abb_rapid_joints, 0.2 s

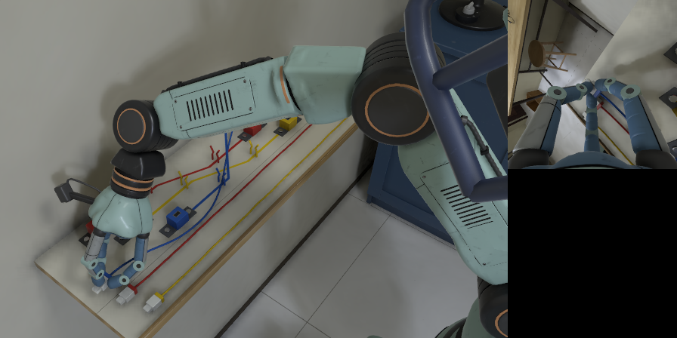R joints -18 21 84 34 56 91, 508 299 40, 3 55 -83, -2 -83 -55, 8, tips 0 -8 145, 13 6 146, -14 6 146. Torso joints 112. Base. Camera 65 558 728, 39 -60 -70, -84 -55 0
MoveAbsJ [-18.3,20.7,84.5,33.9,55.5,91.2], vmax, fine, tool0;
g_MoveTo 8.5;
Set_thumb [0.0,-7.8,145.3];
Set_index [12.6,5.7,145.9];
Set_middle [-13.5,6.4,145.6];
Set_torso [112.2];
Set_base [0.0,0.0,0.0];

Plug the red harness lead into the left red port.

MoveAbsJ [-17.1,22.7,84.5,38.0,53.8,88.6], vmax, fine, tool0;
g_MoveTo 0.0;
Set_thumb [-1.0,-2.9,142.3];
Set_index [-5.8,1.1,135.9];
Set_middle [6.4,2.3,135.6];
